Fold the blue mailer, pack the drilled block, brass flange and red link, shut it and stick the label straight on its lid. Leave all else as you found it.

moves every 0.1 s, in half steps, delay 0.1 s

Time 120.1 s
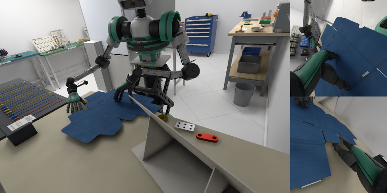C531 R372639457510597477538475411049t569588587i534646593m506657598r477648593l451624581e399589558 L454625450488590458584486447096t515512623i520397625m504394625r488393622l472396602e559592467

Rm500501499 Li501497499
hold
Li502496499
R501500496t500500499i500501499 Li503495498
R504500486496496499500
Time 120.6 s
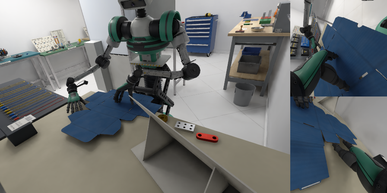C531 R372639457510597477538475411049t569588587i534646594m506657598r477648593l451624581e399589558 L453625450486590458584488446096t515512623i520396625m504394625r488393622l472396602e560593467

R510498473492492497500i500501498
R513498467491490495500 L502508500
R513498465491490495500i501502496m500500499 Li504498500
R513498465491490495500t500501500i501504494 Li504499500
R512494469489490494500t499501500i501504494 Li504500500
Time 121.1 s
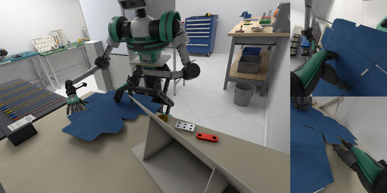C531 R375639449515595472543468416048t569588586i534644595m506656599r477648593l451624581e399589551 L453625450486590458584488447096t515512623i520391623m504394625r488393622l472396602e560593467

R517472480487486494500t500501500i501502496m500502498 Li504501500
R519446495487480492500
R518428513491472495500t500499500i501502496 Li503502501
R514424530496468497500t499500500i501504494 Li503502501
R518430543500464498500i502504493m500499501 Li503502501
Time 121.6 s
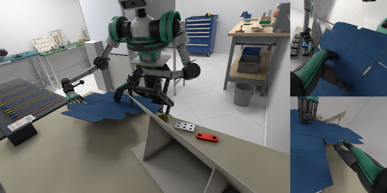C531 R380627448525591466556458429048t568588587i532644597m506658597r477648593l451624581e399588547 L453624450484590459584490446096t515512623i522393623m504394624r488393622l472396602e560592467

R525442552500464498500t501500499i504504492 Li502504501
R534458559500464498500i505504491 Li500505502m500498502
R537472566500468498500t502499499i505505490 Li499505501
R541490568500478498500i502503494m504502498 Li499506502
R541504566i499500499m505503497 Li499507502m501497502
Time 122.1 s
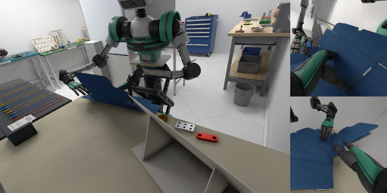C531 R388615464534591475574458447048t569588586i536646592m500655600r477648593l451624581e395585554 L453624451484590459583490445096t515512623i523394624m503395625r488393622l472396602e561592467

R535512555i499500501 Li498509502m501497501
R525514540m506502497 Li498510503
R511510520m507502497 Li498512503m502496500
R505506507m508503496 Li498513503
Rt500501500m508504494 Li498513503m501498499
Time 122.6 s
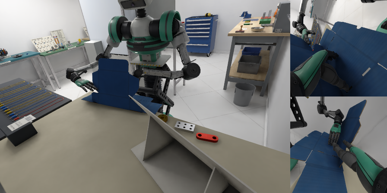C531 R394617474535591476574458448049t569587586i535646593m502656599r477648593l451624581e398587567 L453625451485590459583489446096t515512623i522395624m504393626r488393622l472396602e560592467

R499500494m509503495 Li499513503
R482492471m509501497
R465488447m507502497 Lm500500499
R456492435500504500500m504501497 Lm500502500
R456502437500510500500m502502496 Lm499502500
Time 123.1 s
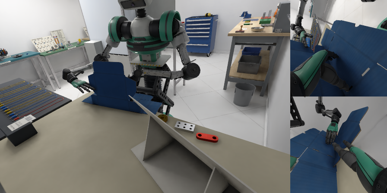C531 R390616467535591476574458448049t569588586i535646593m509657597r477648593l451624581e396586561 L453625451486590459583489446096t515512623i520400626m505392625r488393622l472396602e560593467

R460510450498516502500m502502496 Li501508502
R463514461498518502500m501503494
R466520469500518502500m500503494 Li502507501
R467522473500518502500m499503494 Li502506501
R466522481500518502500m499503494
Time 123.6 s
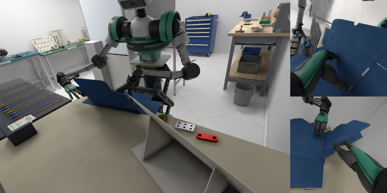C531 R380619456532591472566458438049t569588586i535646593m510657597r477648593l451624581e394584549 L453625450486590458584488446096t515512623i519402626m504394625r488393622l472396602e560593467

R465520493500516502500m498504493 Li502507502
R459518504500512502500m497504492
R452516512500508502500m497503495 Li503505501
R443510520500506500500m498499501
R442506526m499498502 Li503504501
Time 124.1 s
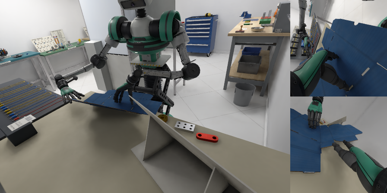C531 R369624456528591468559458432049t569588586i535646593m506659595r477648593l451624581e393583547 L453625450486590458584488447096t515512623i520401626m504394625r488393622l472396602e560593467

R463502519 Li503504501
R487500506m500501498
Li503503501
hold
R504506501i499498503m500500499r500497503l501497504
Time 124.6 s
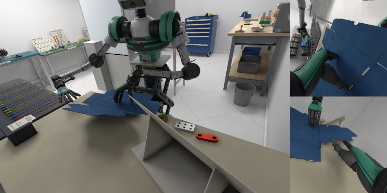C531 R362624459528591468559458431047t569588586i535646593m506654602r477648593l451624581e391580545 L453625450486590458584488447096t515512623i521401626m504394625r488393622l472396602e560593467

R529534508i499492509m500495506r501492509l502493509 Li503503500
R559562512500498500500i498489512m500491508r501489512l503490511 Li503502500
R571558500500492500500i499490510m500492507r501486513l503490510e528528520
R567530481498486500500i498487511m500490508r502484512l503489509
R558508474498480500500i498483511m500482512r502481512l504485509 Li503503501
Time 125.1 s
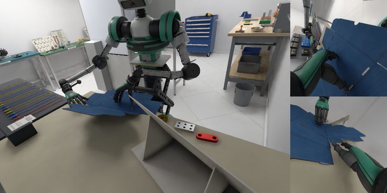C531 R374634460529591469561458433036t569588586i533634606m506644611r479633609l454612594e395586549 L453625450486590458584488447096t515512623i521400625m504394625r488393622l472396602e560593467

R554494477500478500500i498484509m500487509r501490506l501494504
R544476502500480500500m500489506r501492504l501493503 Li503504501
R539462528500484500500t499500500i500499501m500499500r500499500l500499500 Li502504501
R537458539502488500500t497501500i500497502m500498501r500497501l501498501 Li502504501
R541458536504488503500t500500501i500499500m500497502r500499501l501499501 Li502505501
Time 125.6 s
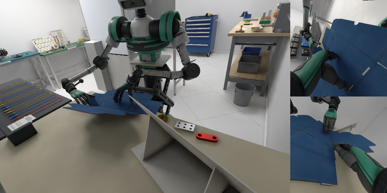C531 R386630460533591474572458444019t569588586i530617617m506628622r481618618l457600601e397587550 L453625450486590458584488447096t515512623i521401626m504394625r488393622l472396602e560592467

R551460527507494507500m500496502
R558462516510500514500i500502499
R559468510516512518500i500501500l500499500 Li502505501
R558474504517522521500
R556478502518528519500m501502499
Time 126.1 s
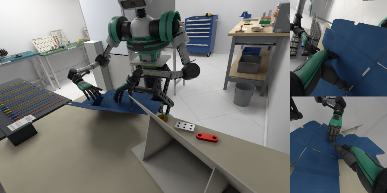C531 R399620466521596483574473439017t569588587i530616617m505622625r481617619l458599602e397587563 L453625450486590458584488447096t515512623i521402626m504394625r488393622l472396602e560592467

R555482499516528516500 Li502506502
R553488499514530514500m501502499
R547492496513530510500 Li502506501
R529494498507520505500
R507492505 Li503505501
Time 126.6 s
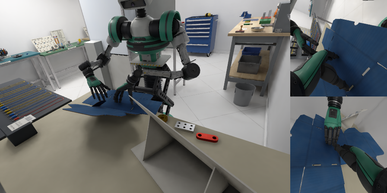C531 R412617466505600492558491419017t569588587i530616617m506624624r481617619l458599602e399587570 L453625450486590458584488447096t515512623i521402626m504394625r488393622l472396602e560593467

R487476539496502497500m499501500
R474458571491502493500 L504506499499498494500
R470460583487508492500m499500500 L508494501503486492500i502506501
R476476575487514492500m500499500 L510480501509474491500
R480486570489516492500 L505470495514470490500i501501500e473510504
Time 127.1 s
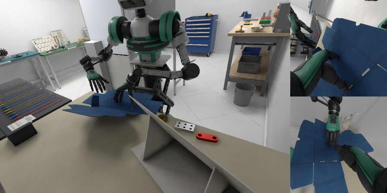C531 R408610480508599485553483417018t569588587i530616617m505625624r481617619l458599602e399582584 L454624450491591459587487452096t515512623i523406627m504394625r488393622l472396602e559593467

R483488564491516493500 L498470484518474488500i499490498e462506497
R488492541495512495500 L489478466524484487500i498488497e450498481
R494498515 L480484453528492488500i498491498
L485492464519496493500i499496499
hold
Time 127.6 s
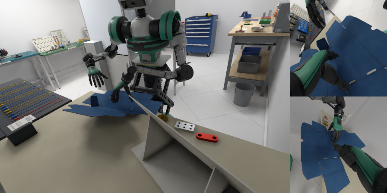C531 R405608490511597478543475413017t569588587i530616617m506624624r481617619l458599602e410580600 L453619444506597477592486464096t515512623i521395624m504394625r488393622l472396602e549593465

hold
L502498502500500500500
hold
R496500499500502500500 L503500506
R484500498505514497500 L517508541
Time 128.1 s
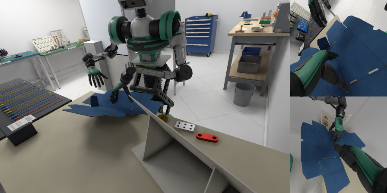C531 R405608490511597478543476413017t569588587i530616617m506624624r481617619l458599602e410580599 L452618443506598479592486464096t515512623i521394624m504394625r488393622l472396602e547593463

R472502496509528493500 L530514573
R466500495509536493500 L526520560
R466500495509538493500 L512526528
R464502495511538493500 L501528504
R465502493511536493500 L500528498
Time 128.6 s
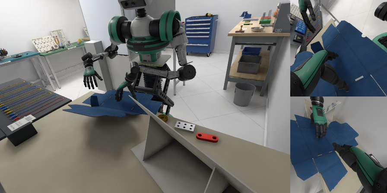C531 R398608490511598482517481403017t569588587i530616617m506624624r481617619l458599602e411580599 L457623454506597479592486464096t515512623i521394624m504394625r488393622l472396602e554595469

R465502493511536493500e502512488 L500518498
R467506491511536495500
R469526478506526497500
R471548458504516499500
R476568442 Lm501500501
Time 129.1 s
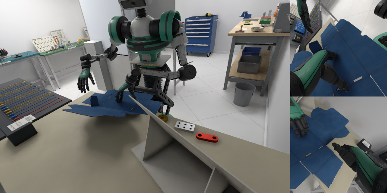C531 R389612486512598487488489401017t569588587i530616617m506624624r481617619l458599602e410583595 L457626454505598479592487464096t515512623i521394624m503394625r488393622l472396602e555595470

R480576439
R489564462 Lm501499501
R497544490 Lm501499500
R502534502 Lm501499500
R505532507
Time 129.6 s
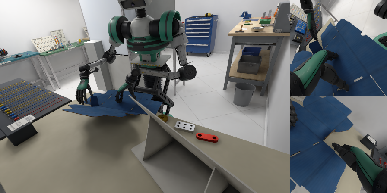C531 R385627476512598488486490402017t569588587i530616617m506624624r481617619l458599602e408588586 L457626454505598479592487464096t515512623i521394624m504394625r488393622l472396602e555595470

R508522517500500500500
R512508530
R515502536500504500500m500497502
R517502539500510500500 Lm501499500
R517502539502514498500m500496502r501498500
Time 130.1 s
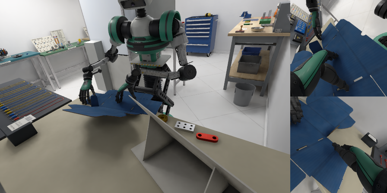C531 R388630482511598486484488402018t569588587i530616617m506626623r480618618l458599602e411587591 L457626454505598479592487464096t515512623i521394624m504394625r488393622l472396602e555595470

R517502537502516498500r501497501
R517502535502518498500m500495502
R518502531502516500500
R517502526502514500500m499495502 Lm500501501
R513500522502512498500
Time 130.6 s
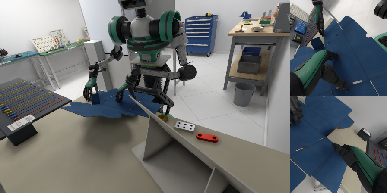C531 R392630491509598485470488405018t569588587i530616617m506625623r481617618l458599602e422586600 L457626454505598479592487464096t515512623i521394624m505392625r488393622l472396602e555595470

R499488508m499495502r500497501
R486474496 Lm499502501
R486450496m500498501r499499500e485502492
R493430505m501502499r500502500e490496501
R502412514m501503499e488488511
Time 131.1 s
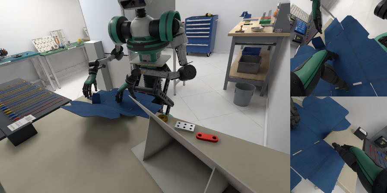C531 R391623493510598485466489407015t569588587i530616617m505621625r481614619l458599602e424586601 L457626454505598479592487464096t515512623i521394624m505393625r488393622l472396602e555595470

R507410521m500503499r500501500 L502502498
R508440515 L500482498
L500462498
L498464498
Lm500500499
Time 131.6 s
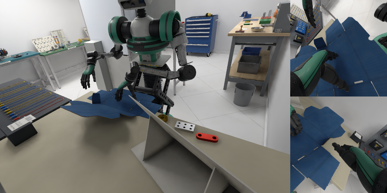C531 R392608496510598485466489407017t569588587i530616617m505624624r481616619l458599602e422583603 L457621454506598479592487464096t515512623i521394624m504394626r488393622l472396602e554595468

Lm500499499
hold
B499500499
B491500497
B476500493
B461499489
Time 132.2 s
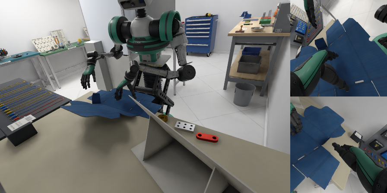C531 R392609497510598486466490407017t569588587i530616617m505624624r481616619l458599602e423583605 L457621455507598479592486464096t515512623i521394624m504394625r488393622l472396602e553595469

B451499485
B447500484
B449500485
R499500496 B459499488
B473500492
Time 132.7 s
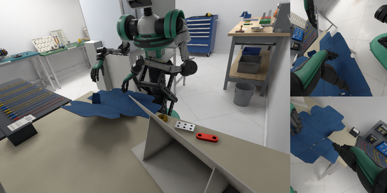C531 R403608524509598484461489409017t569588587i530616617m505624624r481616619l458599602e438583629 L465620479505597478590486459096t515512623i521394624m504394625r488393622l472396602e562595487

hold
hold
hold
hold
hold
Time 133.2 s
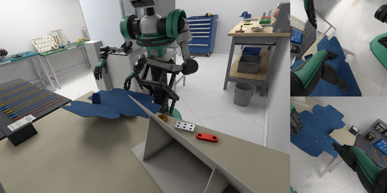C531 R406609530509598485460490409017t569588587i530616617m505624624r481616619l458599602e443583636 L467620484505598479590486458096t515512623i521394624m504394625r488393622l472396602e564595492

hold
hold
hold
hold
hold
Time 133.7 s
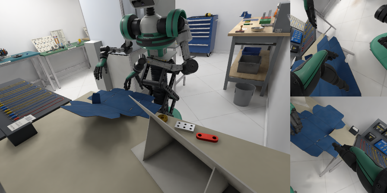C531 R406608531509598485460489409017t569588587i530616617m505624624r481616619l458599602e443583636 L468620485505598478590486458096t515512623i521394624m504394625r488393622l472396602e564595492

R524510503494486503500 L472502470508502503500
R548522503489470507500 L444504436516506504500
R560530502487464508500 L428504419520508505500
R558530502485464506500 L428506419520508505500
R558530504485464506500 L430506422517508506500
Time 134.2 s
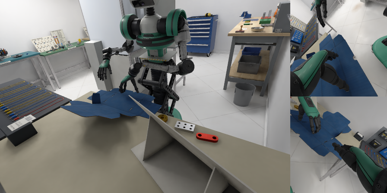C531 R414612531508598480476482404017t569588587i530616617m505624624r481616619l458599602e447580640 L458621475503599487588492454096t515512623i521394624m504394625r488393622l472396602e554592487

R558530504485464506500 L433506426517506506500
R558528504485464506500 L449510445513504506500
R558528504487464506500 L468516465508502503500e465472479
R558528504487464508500 L486524484e490484486
R558532502487466506500 L497526492500500502500
